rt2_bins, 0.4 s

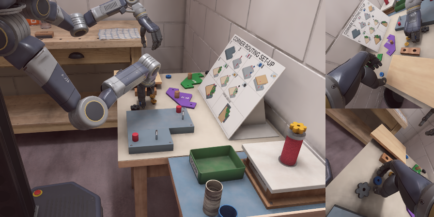R 478 49 14, 0 -1 -100, 7 100 -1, 39, tips 15 19 124, 24 74 125, 7 74 125, -10 40 66, -22 39 59. L 559 315 178, 0 0 -100, -65 76 0, 40, tips 15 -19 124, 21 -75 125, 4 -75 125, -12 -75 122, -28 -77 109. Base. Camera 314 -985 572, 21 85 -49, 97 -23 2

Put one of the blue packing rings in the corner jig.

0 128 128 128 128 128 129 185 128 131 128 128 124 128 128 124 128 128 128 128 128 128 128 128 128 128 128 128 128 147 128 128 128 128 128 128 128 128 128 128 128 128 128 128 128 128 128 128
